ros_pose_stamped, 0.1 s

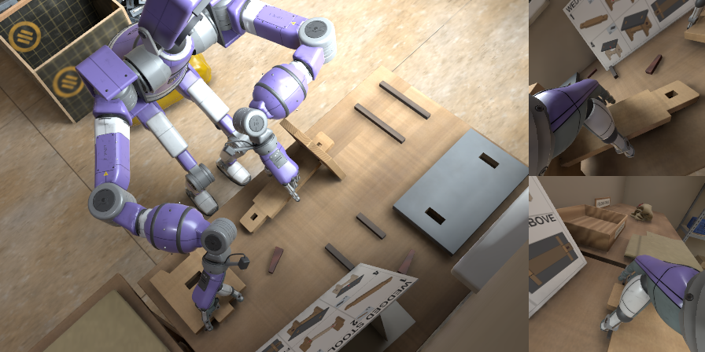R 681 -372 31, 39 -1 -92, -1 -100 0, 59, tips 15 -4 124, 15 97 126, 6 43 74, -10 41 66. L 550 -33 56, 0 3 -100, -100 2 0, 63, tips 15 6 125, 15 -100 126, 6 -44 74, -10 -40 66. Base. Camera 1064 -391 1332, -40 24 -89, 69 72 -12
right_pose: {position: {x: 0.6806, y: -0.3723, z: 0.0312}, orientation: {x: 0.980, y: -0.006, z: 0.197, w: 0.002}}
right_gripper: {position: 0.0592}
right_thumb: {thumb_x: 0.0149, thumb_y: -0.0038, thumb_z: 0.1243}
right_index: {index_x: 0.0146, index_y: 0.0973, index_z: 0.1255}
right_middle: {middle_x: 0.0062, middle_y: 0.0434, middle_z: 0.0743}
right_ring: {ring_x: -0.0100, ring_y: 0.0405, ring_z: 0.0658}
left_pose: {position: {x: 0.5498, y: -0.0328, z: 0.0560}, orientation: {x: -0.700, y: 0.714, z: 0.009, w: 0.010}}
left_gripper: {position: 0.0632}
left_thumb: {thumb_x: 0.0152, thumb_y: 0.0065, thumb_z: 0.1246}
left_index: {index_x: 0.0152, index_y: -0.1000, index_z: 0.1256}
left_middle: {middle_x: 0.0061, middle_y: -0.0435, middle_z: 0.0743}
left_ring: {ring_x: -0.0099, ring_y: -0.0403, ring_z: 0.0657}
base: {forward: 0.0000, left: 0.0000, turn_left: 0.000}

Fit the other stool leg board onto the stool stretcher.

right_pose: {position: {x: 0.6805, y: -0.3722, z: 0.0312}, orientation: {x: 0.980, y: -0.006, z: 0.197, w: 0.002}}
right_gripper: {position: 0.0529}
right_thumb: {thumb_x: 0.0149, thumb_y: 0.0012, thumb_z: 0.1243}
right_index: {index_x: 0.0146, index_y: 0.0933, index_z: 0.1255}
right_middle: {middle_x: 0.0062, middle_y: 0.0432, middle_z: 0.0736}
right_ring: {ring_x: -0.0100, ring_y: 0.0407, ring_z: 0.0656}
left_pose: {position: {x: 0.5499, y: -0.0327, z: 0.0564}, orientation: {x: -0.700, y: 0.714, z: 0.009, w: 0.011}}
left_gripper: {position: 0.0583}
left_thumb: {thumb_x: 0.0152, thumb_y: 0.0025, thumb_z: 0.1246}
left_index: {index_x: 0.0152, index_y: -0.0970, index_z: 0.1256}
left_middle: {middle_x: 0.0062, middle_y: -0.0435, middle_z: 0.0742}
left_ring: {ring_x: -0.0099, ring_y: -0.0403, ring_z: 0.0652}
